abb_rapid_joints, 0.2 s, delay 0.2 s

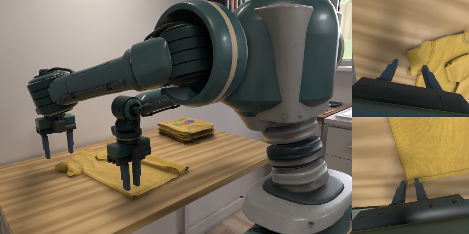R joints 69 -23 -96 71 -109 86 88, 298 209 839, 0 0 -100, 13 -99 -1, 23. L joints 73 32 -75 53 75 -86 19, 602 295 869, 0 1 -100, -1 -100 -1, 63. Torso joints 403. Base. Camera -305 561 1186, 74 -63 -23, -65 -76 -2
T_ROB_R: MoveAbsJ [68.5,-22.6,-95.9,71.1,-109.3,85.9,88.2], vmax, fine, tool0;
T_ROB_R: g_MoveTo 23.2;
T_ROB_L: MoveAbsJ [73.2,31.7,-75.0,52.6,74.7,-86.0,19.3], vmax, fine, tool0;
T_ROB_L: g_MoveTo 62.8;
Set_torso [402.6];
Set_base [0.0,0.0,0.0];

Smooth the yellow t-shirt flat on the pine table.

T_ROB_L: MoveAbsJ [71.7,30.2,-74.1,50.9,73.5,-84.8,30.1], vmax, fine, tool0;
